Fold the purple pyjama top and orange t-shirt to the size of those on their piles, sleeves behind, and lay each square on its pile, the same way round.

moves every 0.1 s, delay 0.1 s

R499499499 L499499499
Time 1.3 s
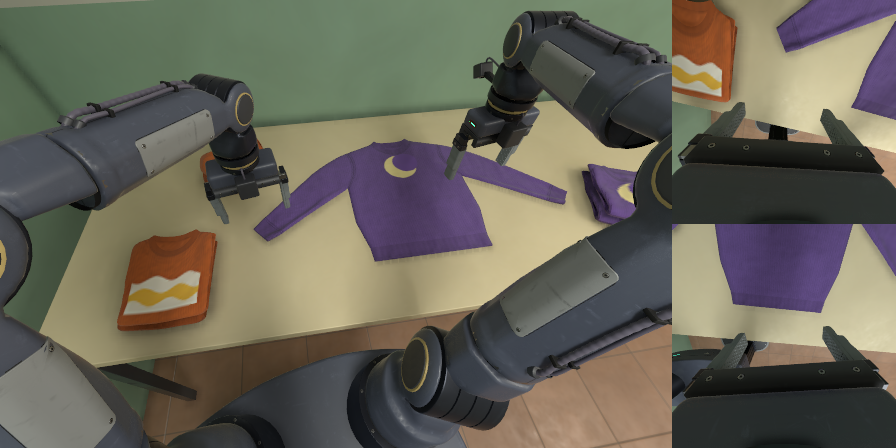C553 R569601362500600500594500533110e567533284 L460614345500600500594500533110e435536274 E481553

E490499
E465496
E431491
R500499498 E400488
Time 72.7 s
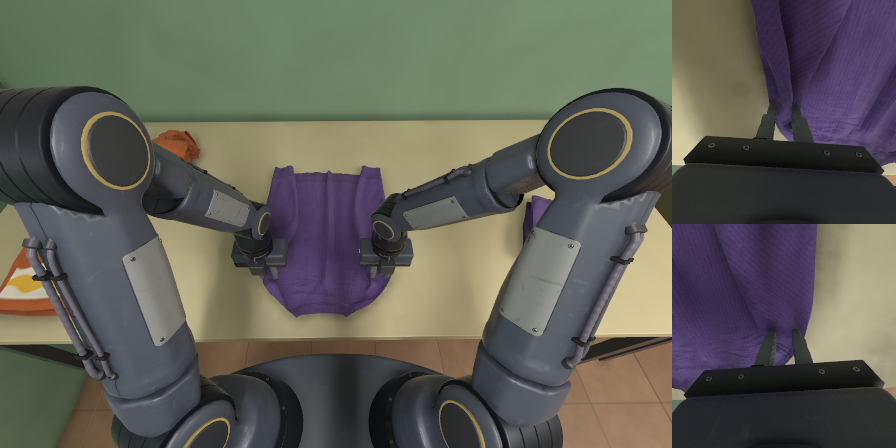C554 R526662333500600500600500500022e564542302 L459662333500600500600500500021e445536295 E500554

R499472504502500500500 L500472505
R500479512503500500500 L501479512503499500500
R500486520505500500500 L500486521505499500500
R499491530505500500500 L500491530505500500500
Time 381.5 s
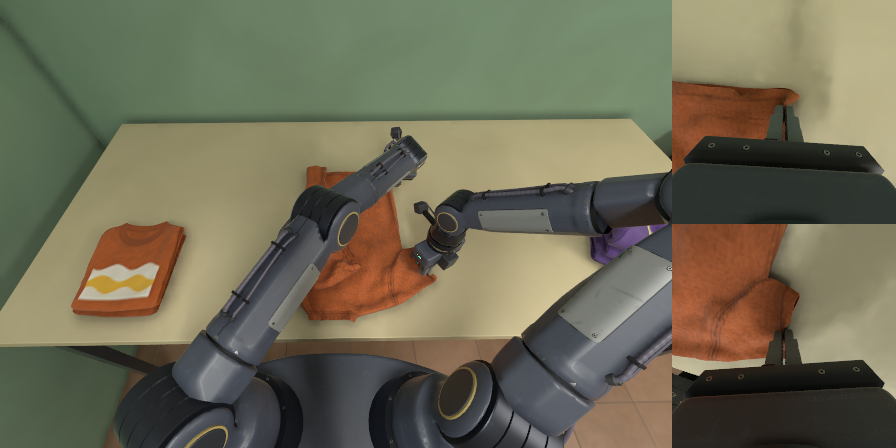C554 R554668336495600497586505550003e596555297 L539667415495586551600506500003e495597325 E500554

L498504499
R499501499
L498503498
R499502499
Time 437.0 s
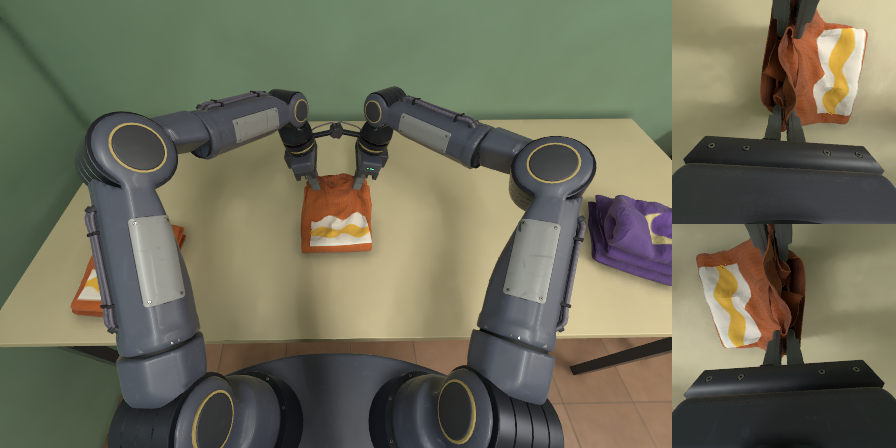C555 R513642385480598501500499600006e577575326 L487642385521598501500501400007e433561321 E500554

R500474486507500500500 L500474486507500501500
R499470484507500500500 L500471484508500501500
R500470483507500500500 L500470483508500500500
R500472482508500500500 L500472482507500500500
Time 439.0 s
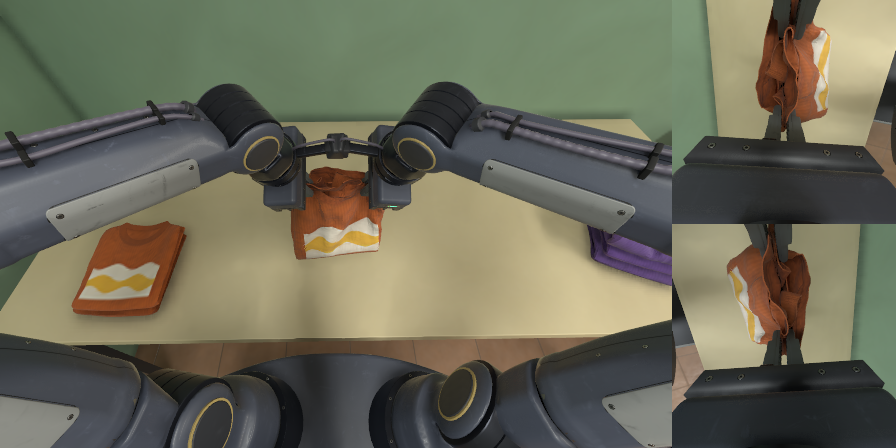C554 R513596339479587546500453589006e582533261 L487596339521587545500546411007e420532259 E500554

R500497495 L500497495
R500499499500500500500
hold
L500500499
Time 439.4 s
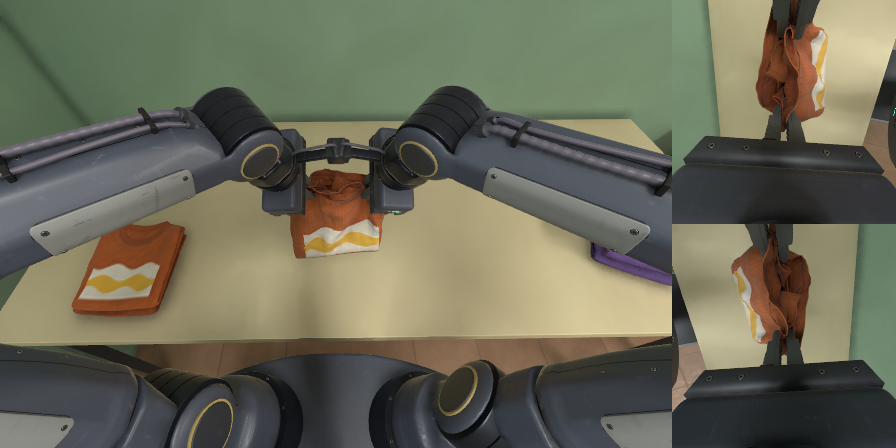C554 R513596339479586546500453588006e580532258 L487596339520587546500547412007e420532258 E500554

hold
hold
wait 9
B500502500
B500508500
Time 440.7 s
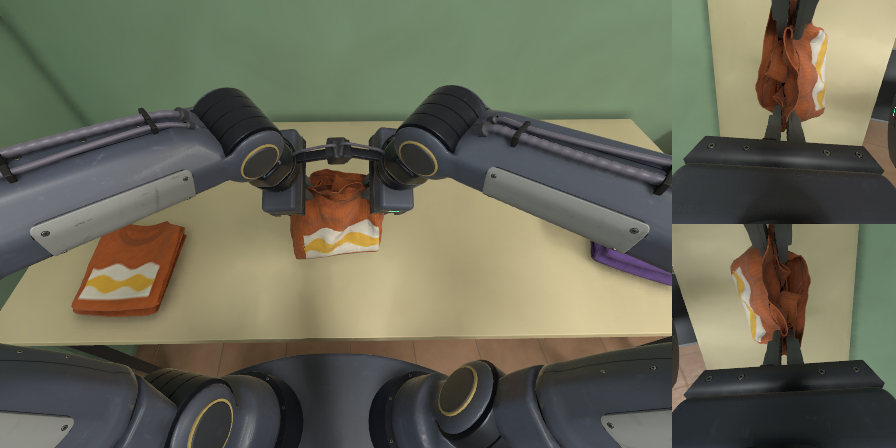C554 R513595339479586546500453588006e580532258 L487596339520587546500547412007e420532258 E500554

B500518500
B500528500
B500538500
B500547499
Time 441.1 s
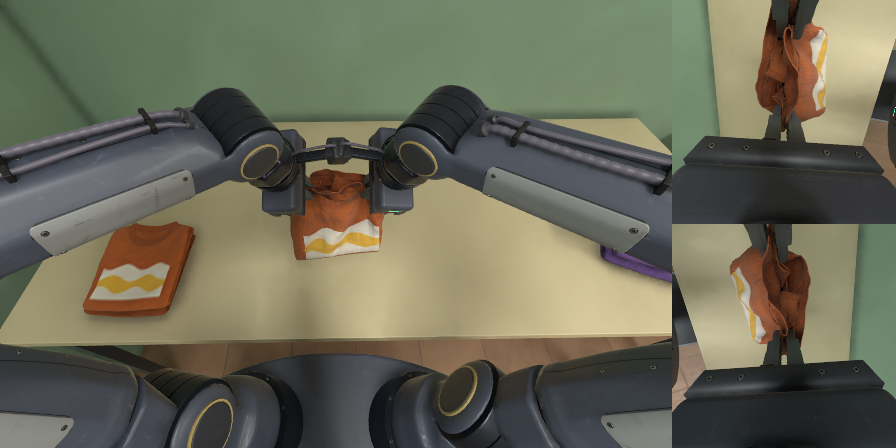C554 R512595339479586546500453588006e579532258 L487596339520587546500547412007e419532258 E500554

B499554499
L499499499 B499560499
B499565500
B500568500
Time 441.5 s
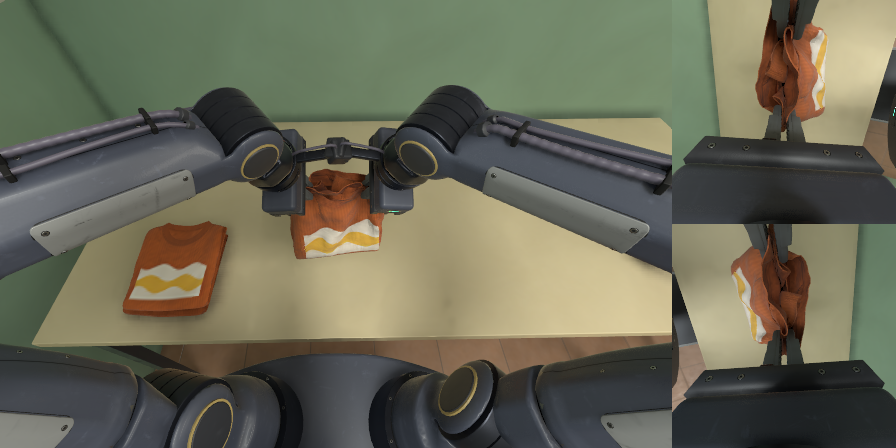C554 R513595339479586546500453588006e580532258 L487596339520587546500547412007e420532258 E500554

B500570499
B500569499
B499570499
B499565500
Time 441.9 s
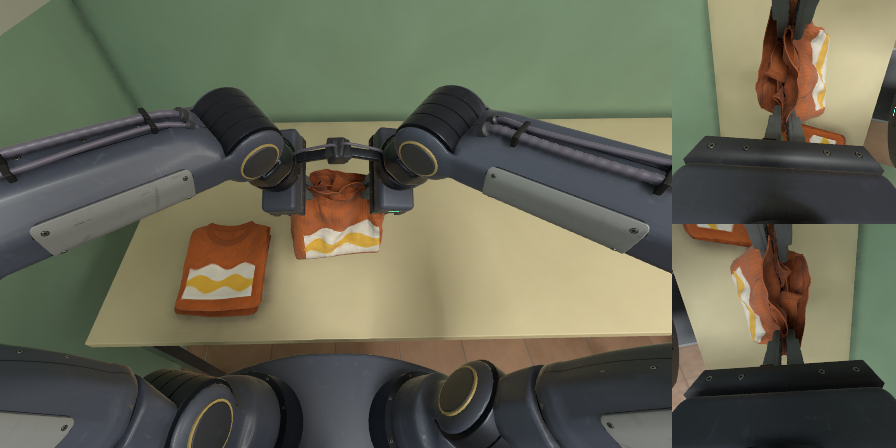C554 R513595339479587546500453588006e584532258 L487596339520587546500547412007e424532258 E500554

B500562499
B500555499
B500550499
B500541500
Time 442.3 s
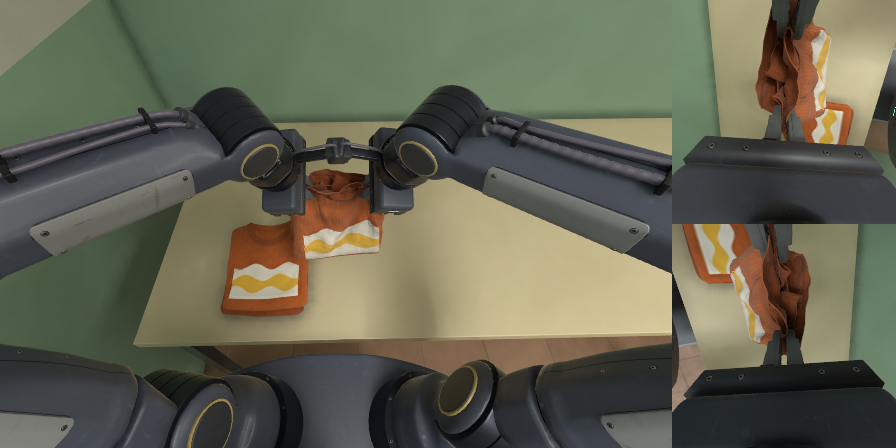C554 R513595339479587546500453588006e581532258 L487596339520587546500547412007e421532258 E500554

B500532500
B499522500
B499512500
hold
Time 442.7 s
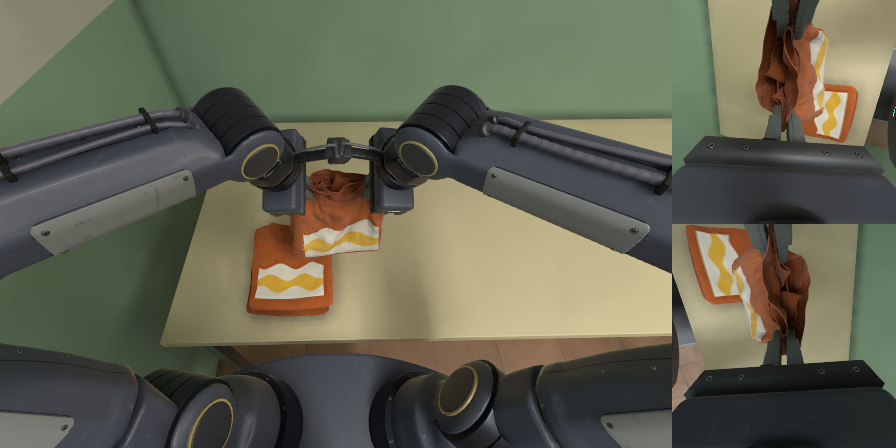C554 R513595339479587546500453588006e581532258 L488596339520587546500547412007e421532258 E500554

hold
hold
hold
hold
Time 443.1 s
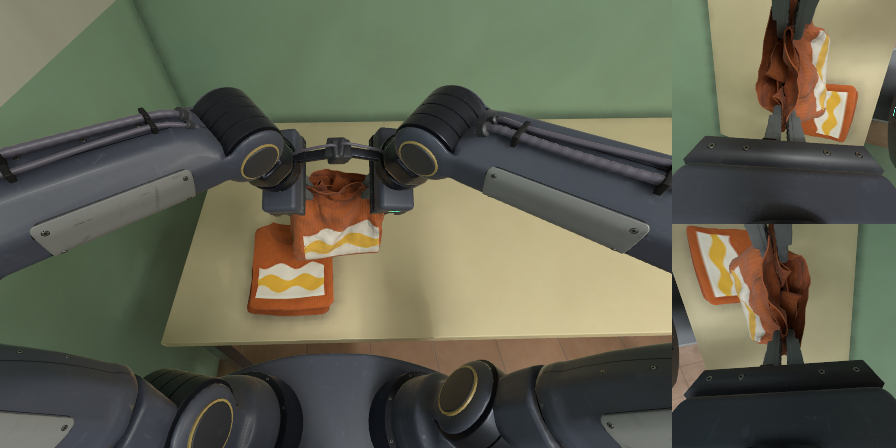C554 R513595339479586546500453588006e580532258 L487596339520587546500547412007e420532258 E500554

hold
hold
hold
hold
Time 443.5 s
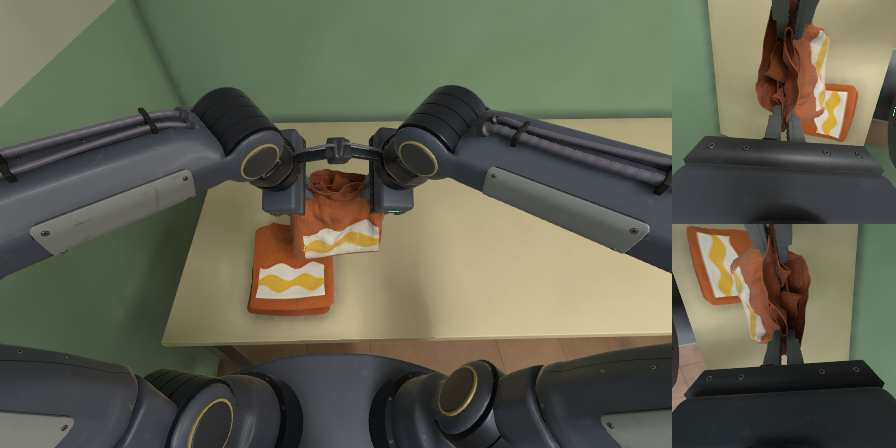C554 R513595339479586546500453588006e580532258 L487596339520587546500547412007e420532258 E500554

hold
R495500496 L495500495
R489500492500499500500 L489500491500499500500
R482501488500498500500 L482500487501498500500
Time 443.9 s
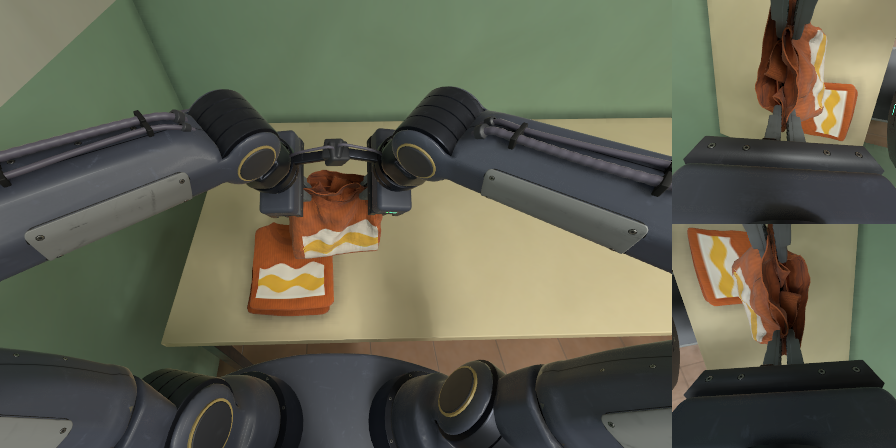C554 R510596338479587545499453589006e581533260 L485596337520587546501547412007e420532255 E500554

R478502485501498500500 L478501484501498500500
R476503483501498500500 L476503482500498499500
R477504483500498500500 L477504481500498500500
R478506483500498500500 L478505481500498500500
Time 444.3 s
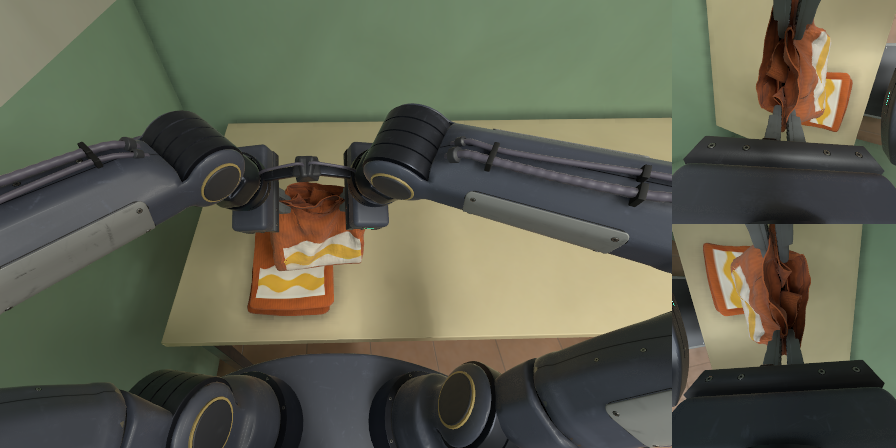C554 R501597331478586545497453588006e583535269 L476597330519586547503547412007e418534241 E500554

R478506482 L478506480500498500500
R477508479500499500500 L477508478
R477510476 L477511477
R480513478 L479514478
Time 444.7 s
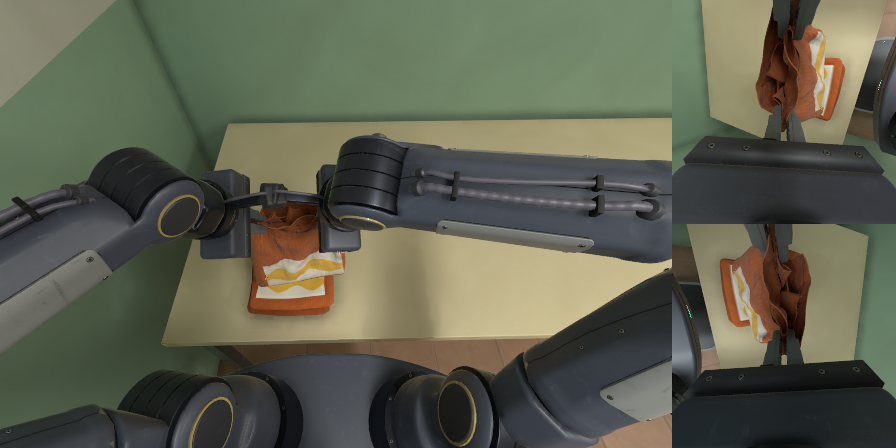C554 R491601323477587545495453588006e579535278 L466601322519586547505547412007e417539227 E500554

R484516482 L483516482
R491520489499500500500 L491519489499500500500
R496522495498500500500 L496521496498500500500
R499520500498500500500 L499520500497500500500
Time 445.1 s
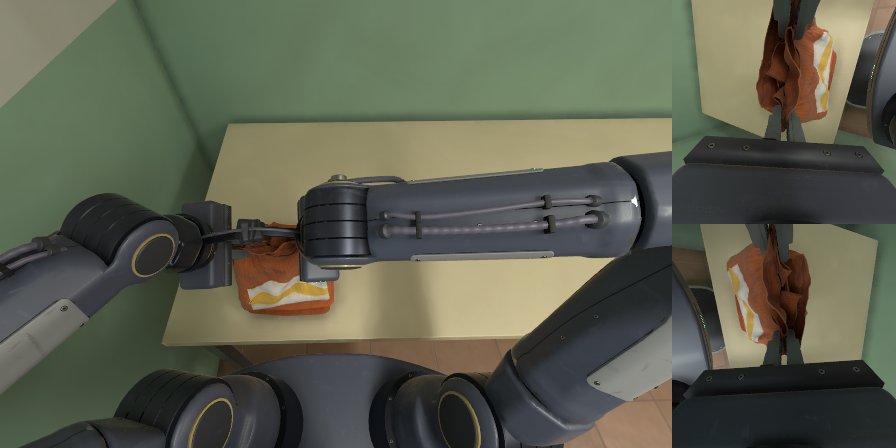C554 R487609318477587543495454589006e575536285 L461609317519587546505546411007e417541221 E500554

R500517501498500500500 L500517501
R501510500 L501510500
R501503499
hold
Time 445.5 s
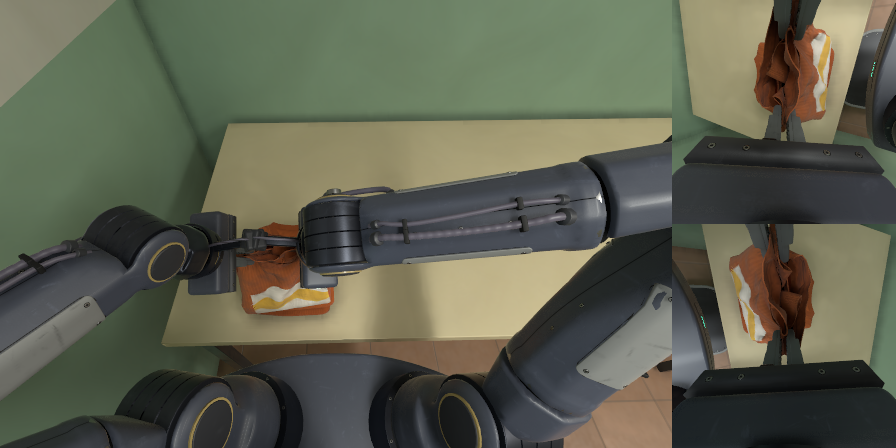C554 R487614318477588542495456590006e573537288 L461614317519588544505544410007e417540224 E500554

L500499499
hold
hold
R501499500
R501499501 L501499500
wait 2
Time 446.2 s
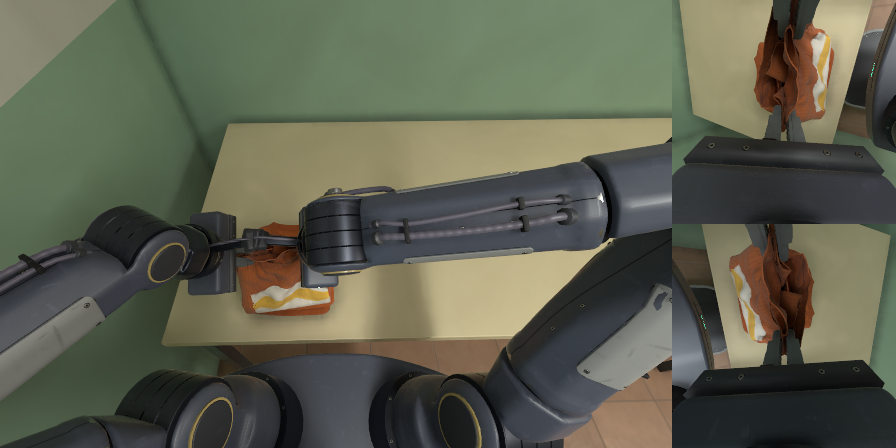C554 R487614319477588542495456590006e574537287 L461614317519588544505544410007e417540224 E500554

hold
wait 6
R500502503499500500500e501504508 L500502504498500500500
R500506508496500500500 L500506509496500500500
R500510514494500500500 L499510515493500500500
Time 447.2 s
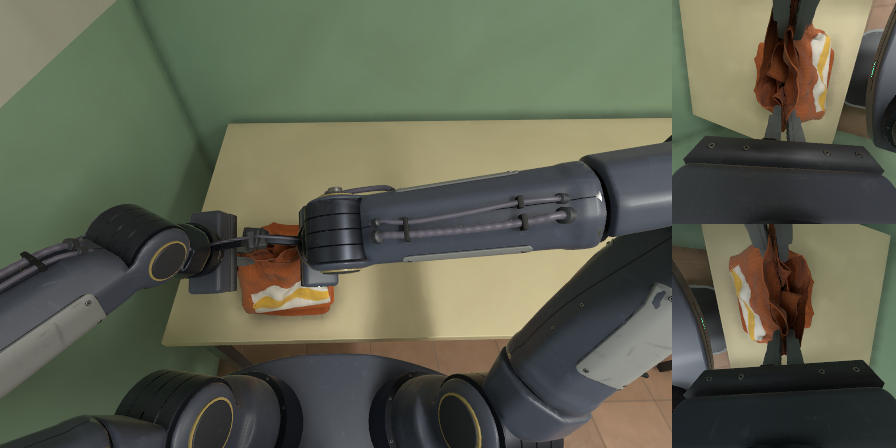C554 R487614320477589540495457590006e574538291 L461614318519588543505542410007e417538228 E500554

R500513518492500500500 L499513517492500500500
R499514519492500500500 L499514519491500500500
R500514519492500500500 L499514519492499500500
R499514518492500500500 L499515519492499500500
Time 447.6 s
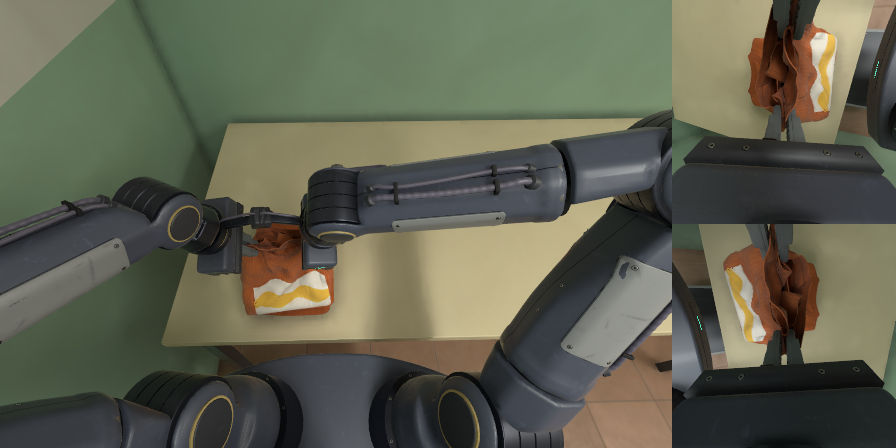C554 R486621328477593529495470595006e574543300 L461621327519593530505530405007e419533245 E500554

R499515518491500499500 L499515518492500500500
R500515519492500499500 L499515518491500499500
R500515519492500500500 L499515518492500499500
R499515517492500500500 L499515518492500500500
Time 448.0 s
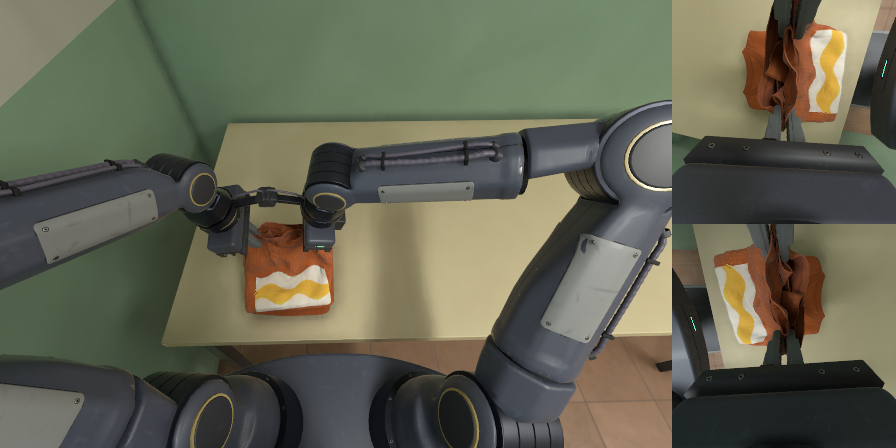C554 R486627335478596518495480598006e573551310 L460627334520596519506518402007e421532262 E500554

R499515517492500499500 L499515517492500500500
R499516517492500499500 L499516517492500499500
R500517517491500500500 L499517517491500499500
R500517516491500500500 L500517516491500500500
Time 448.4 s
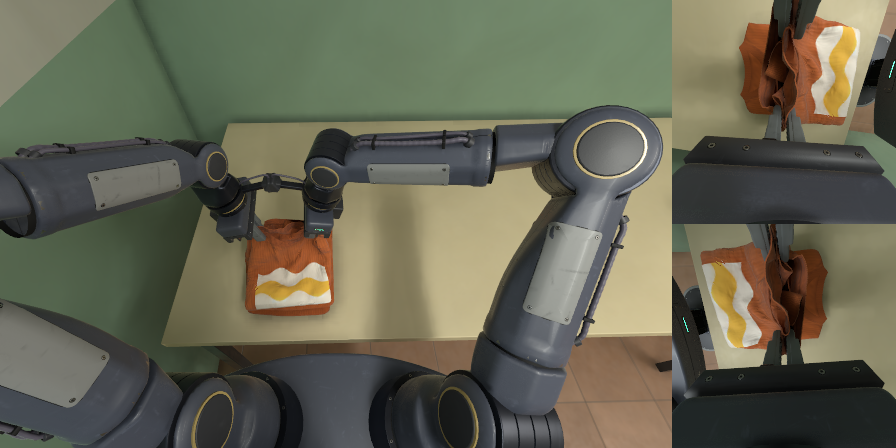C554 R485634343479598506495493600006e571559319 L460634342521598507505506400007e422535279 E500554

R500517516491500499500e495526521 L500518515491500500500
R499518515490500499500 L499519515490499500500
R499519515490500500500 L499519515490499499500
R499519513490500500500 L499519513490500499500
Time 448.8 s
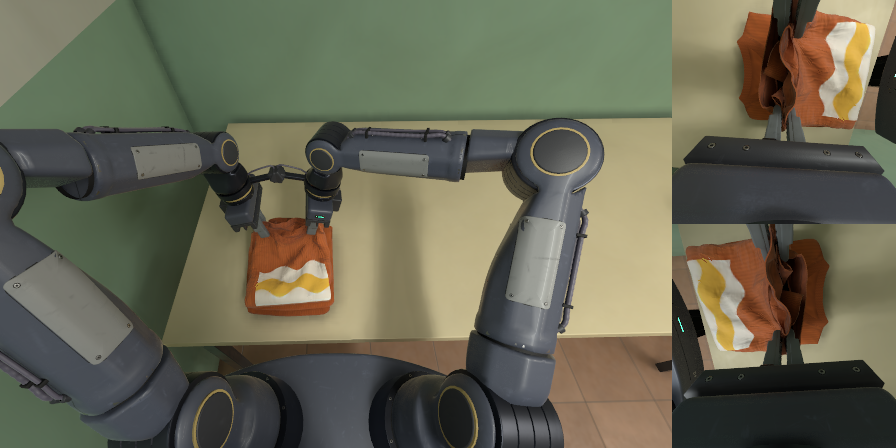C555 R485641350480598491495508600006e568570327 L459642349521598493506492401007e424541294 E500554

R500519512490500499500 L499519511489500499500
R499515509491500499500 L500515509491500500500
R500511506493500500500 L500511506493500500500
R500506502496500500500 L500506502
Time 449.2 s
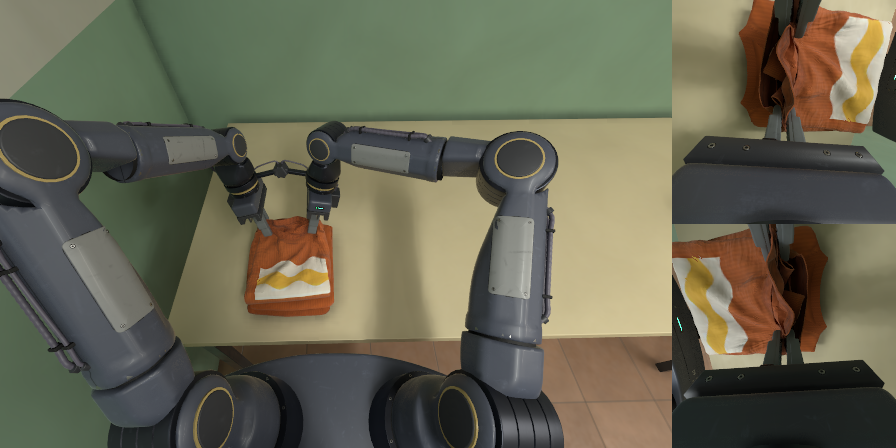C555 R485649355480595477494523597006e564579332 L459650354522595478506477403007e425548306 E500554

hold
L501499499500500500500
hold
R501499500
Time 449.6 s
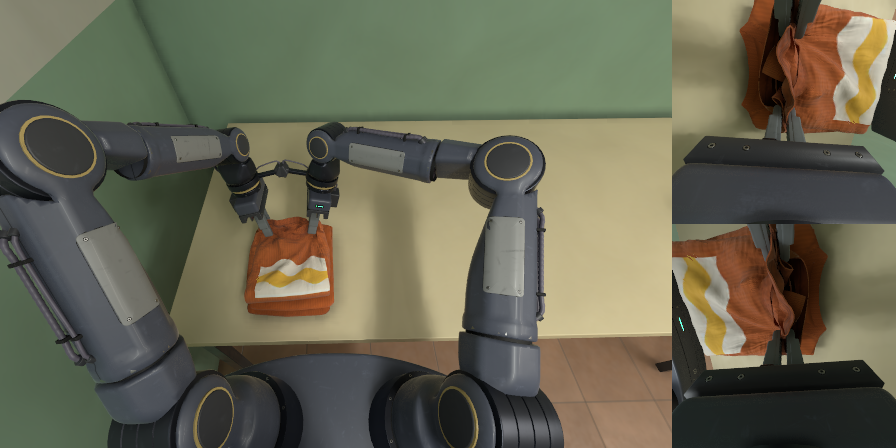C555 R485650355480595476494524597006e564580332 L459650354522595477506476403007e425549307 E500554

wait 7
L500500499
R501499498499500500500 L500499498499500500500
R501498496498500500500 L501497497498500500500
R501497494497500500500 L501497496498500500500
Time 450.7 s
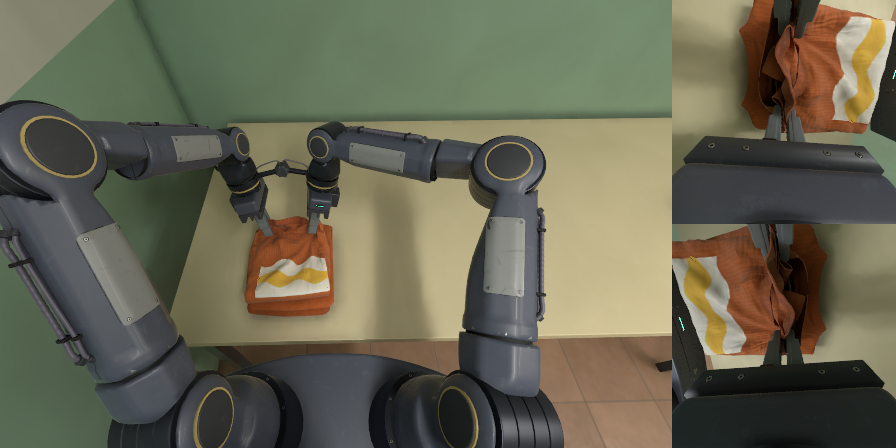C555 R485650355480595474494525597006e564580332 L459650353522595476506474404007e425549307 E500554

R502497491496501499500 L501498493497500500500
R502500490496501499500 L501500491496500500500
R501503491495500500500 L501503492495500499500
R500506494495499500500 L501505495495500499500
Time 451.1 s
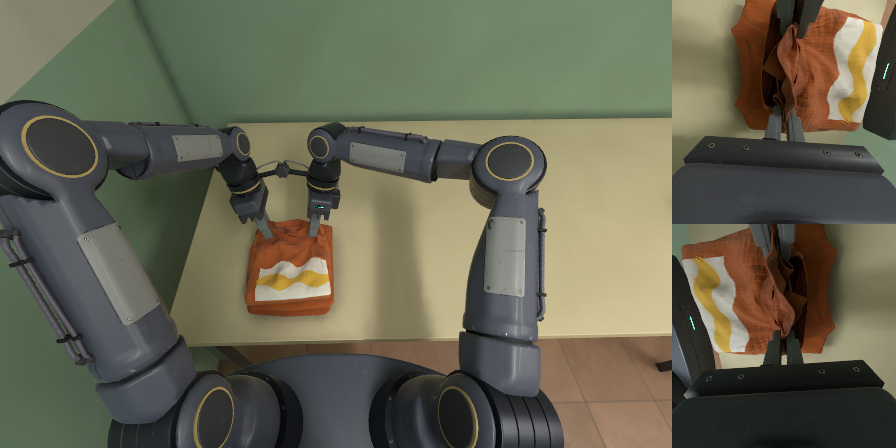C554 R485650352481593469495531595006e564580333 L459650351522593471505469405007e425549308 E500554

R500506497496500500500 L501506498496500500500
R500504498 L501505499
R501502499499500500500 L500502499499501500500
L500500498499500500500
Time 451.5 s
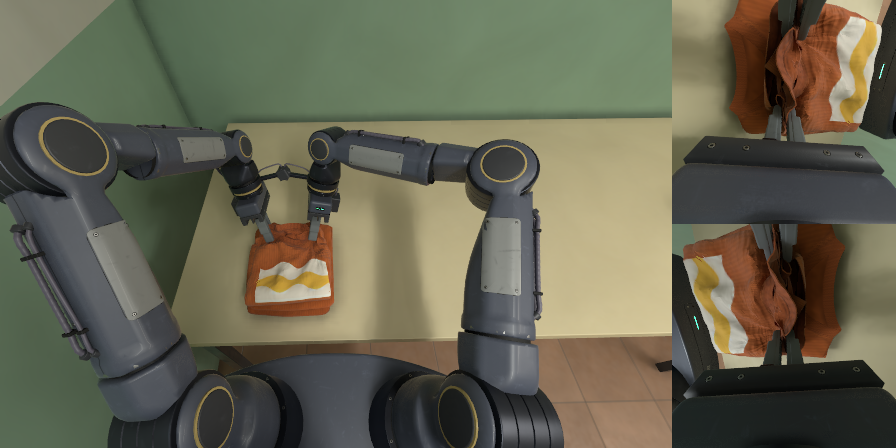C555 R485652351481592466495534594006e563582333 L460652351522592468505466406007e425551310 E500554

hold
hold
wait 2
R500500499500500499506 L500499500500500500506
R500499500499500499500 L500498501
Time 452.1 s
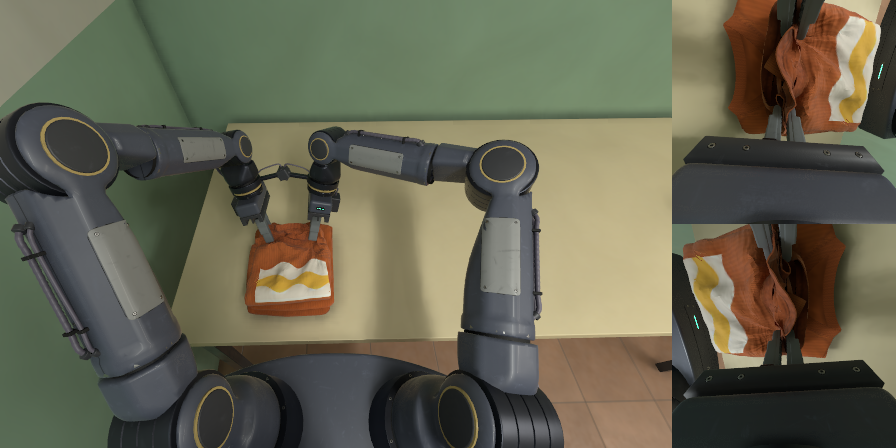C555 R485652351481592465495534594006e563582333 L460652351523592467505465406007e425551310 E500554

R500498503498500500519 L500497503498500500518
R500497506498500500500 L500497506
R500498509498500500515 L500498508498500500507
R500498511 L499498510
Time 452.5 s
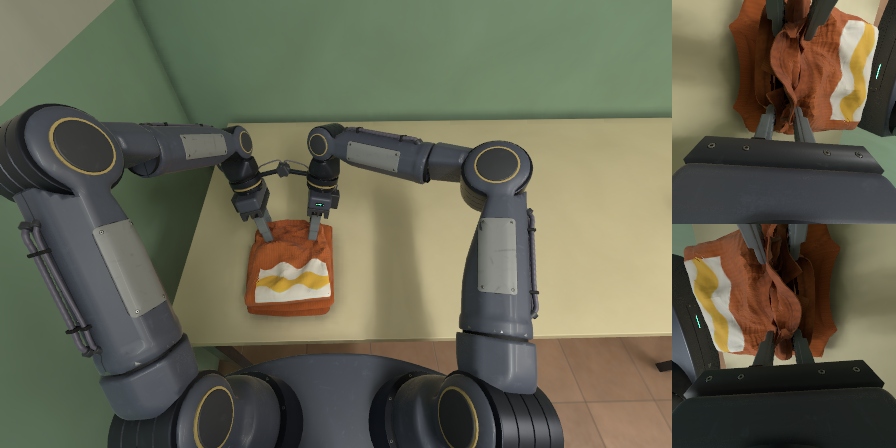C555 R485651354481591463495537593026e561584334 L459651353523591465505463407027e426553312 E500554

R501499513 L499498511
R500499513 L499499512
R500499513 L499499512
R500499512 L499499512
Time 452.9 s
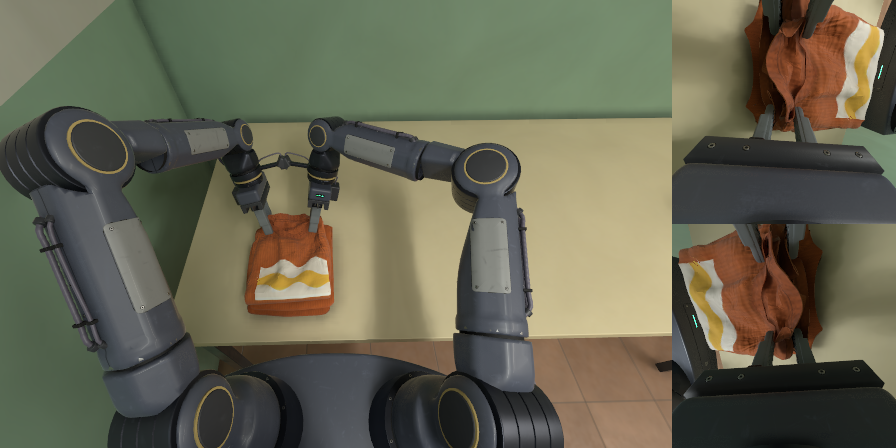C555 R485651360481591462495537593027e558586335 L459651358523591465505463407027e427556315 E500554

R501498512 L499498512
R500498512 L499498512
R500497512 L499498513
R500496512502500500500 L499496513502500500500
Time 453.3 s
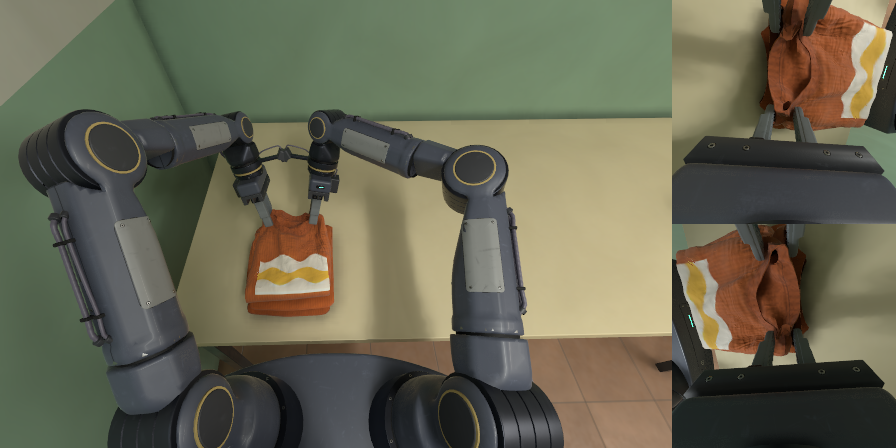C555 R485650365481591462495537593026e555587336 L458650364523591465505463407027e427559318 E500554

R501494512503500500500e495503501 L499494511504500500500
R501492508505500500500 L499491507505500501500
R501491504505500500500 L499490504505500501500
R501489501506500500500 L500489501505500500500
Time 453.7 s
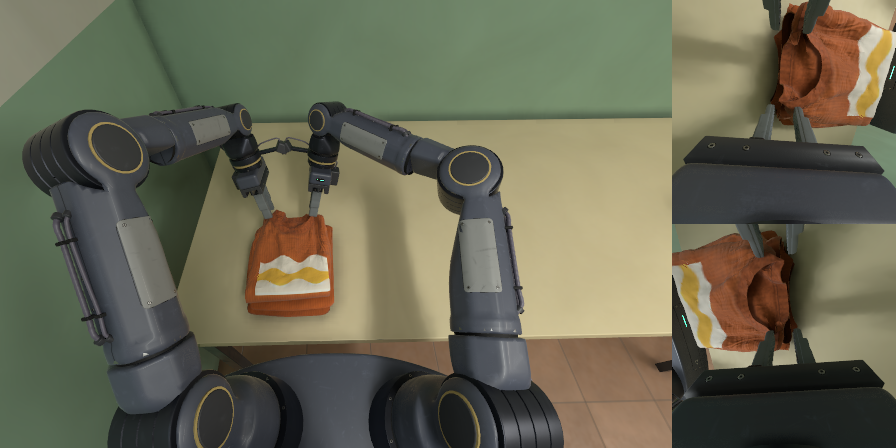C555 R485647369481593468495531595026e554586336 L458647368522593471505469405027e428558317 E500554

R501488501506500501500 L499487501506500500500
R502485500506500501500 L499486500506500500500
R502485500506500500500 L499485500506500501500
R502486499505500500500 L499487499505500501500
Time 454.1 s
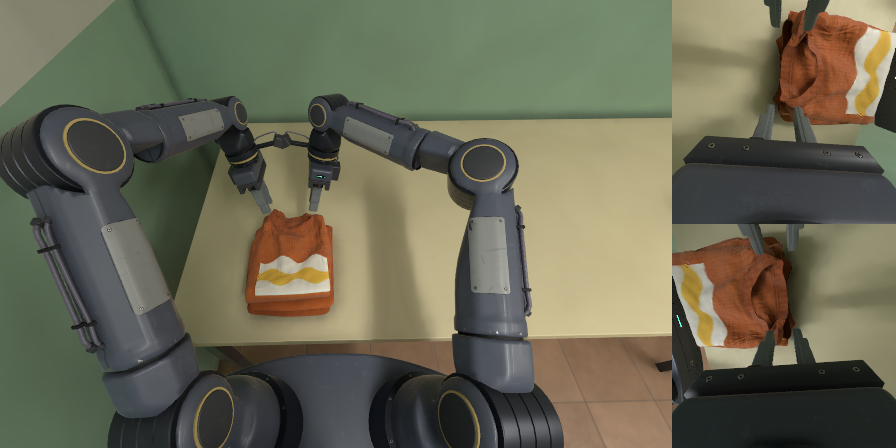C555 R485642370481595477495523597026e557581334 L457641368522595479505477403027e427553312 E500554

R501490499503500500500 L499490499503500500500
R501494500 L500494499
R501498499
hold
